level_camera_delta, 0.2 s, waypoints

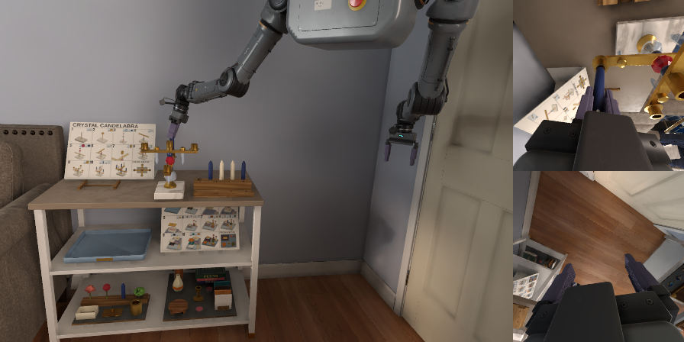R 619 276 1398, 0 100 0, 77 0 -64, 94. L -391 242 1591, -33 94 2, -9 0 -100, 22. Base. Camera 1225, 1 24 97, 100 -5 0

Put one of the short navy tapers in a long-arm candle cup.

R499499500 L500510500500501500490 B500500500
